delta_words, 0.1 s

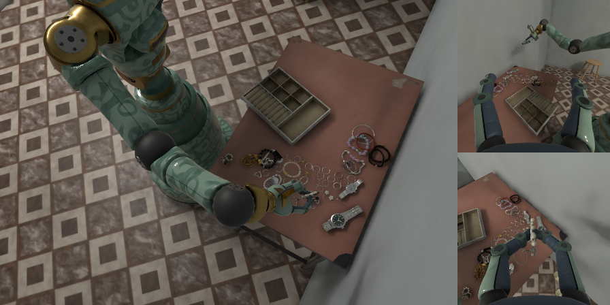R 87 596 159, 77 60 22, 31 -5 -95, 0, tips 0 -5 95, 0 2 95. L 86 538 656, -12 7 -99, -99 4 12, 83, tips 0 50 96, 0 -49 97. Camera 822, -10 91 39, 99 11 0

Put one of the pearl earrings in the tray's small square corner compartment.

R left 2 down 16 away 47 cw 2 tipleft 3 open 1t500509496i500486491 L right 0 tipaway 0
